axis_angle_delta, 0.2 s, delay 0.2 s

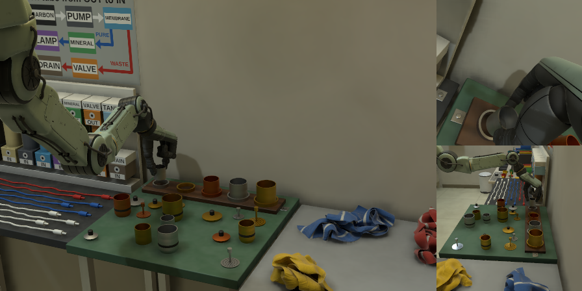R 770 310 80, -1 -1 -100, 100 8 -1, 20, tips 19 28 149, 20 81 150, 8 54 76, -13 51 67. Base. Camera -595 -1107 895, 71 61 -36, 64 -77 -4

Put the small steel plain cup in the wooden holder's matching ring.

position: 0.2 0.3 -1.2; rotation: 0.17 -0.68 0.71 0.7; gripper: 0.5; thumb: 0.1 1.3 -0.2; index: 0.2 -1.3 -0.3; middle: 0.0 0.0 0.0; ring: 0.0 0.0 0.0
base: 0.0 0.0 0.0
